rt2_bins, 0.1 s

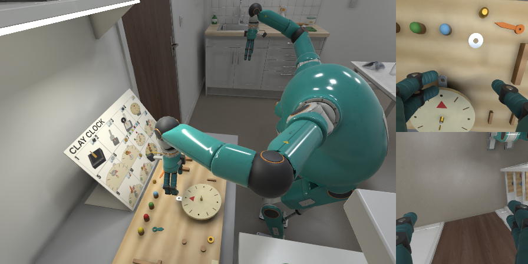R 386 -471 263, 0 0 -100, 0 100 0, 126, tips 0 -75 146, 12 74 147, -12 74 147. L 461 446 72, -2 0 -100, 19 -98 0, 76, tips 0 52 145, 12 -41 143, -12 -40 142. Base. Camera 208 841 645, 30 -73 -61, -93 -36 -3

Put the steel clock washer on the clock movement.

0 128 128 128 128 128 128 0 128 128 128 128 128 128 128 128 128 139 126 126 127 129 147 139 128 126 125 128 131 127 128 129 128 128 128 128
